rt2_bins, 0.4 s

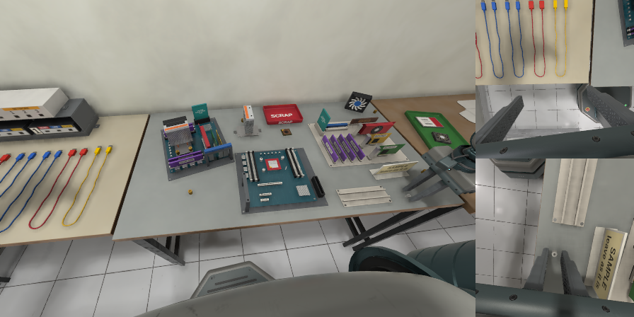R 282 -642 27, 0 0 -100, 100 -10 0, 25. L 426 491 307, 0 0 -100, 3 -100 0, 128. Base. Head -12 52. Camera 126 -15 568, 61 -12 -79, -20 -98 0

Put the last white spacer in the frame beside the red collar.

0 128 128 122 128 128 128 206 128 128 128 128 128 128 0 128 128 128 128 128
